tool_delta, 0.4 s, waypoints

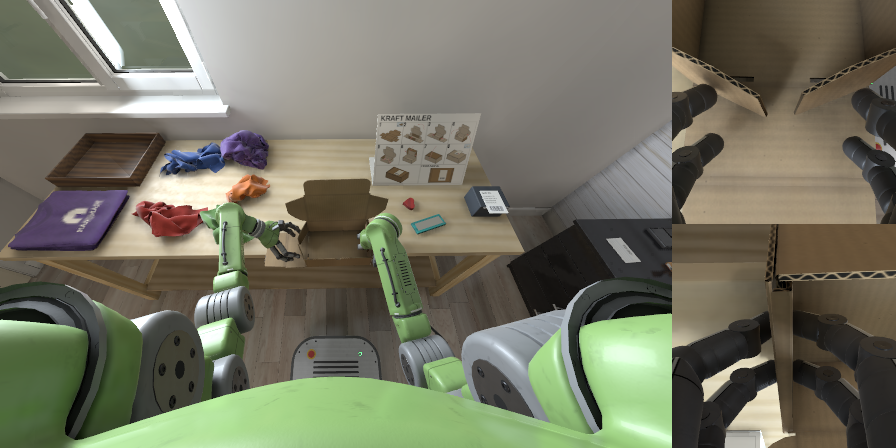R 125 744 381, 0 94 34, -100 1 -2, 2, tips 18 -9 146, 18 9 145, -18 10 145, -18 -9 145. L -156 760 382, 65 76 1, 3 0 -100, 85, tips 18 50 147, 18 -51 147, -18 -50 147, -18 51 147. Base. Head 0 58. Camera 1599, 0 85 53, 100 0 0

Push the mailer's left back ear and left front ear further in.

R502500504500500500498t500531480i500457468m500459469r500541470 L531500526500499500509t500505500i500494500m500496500r500504500 B500500500
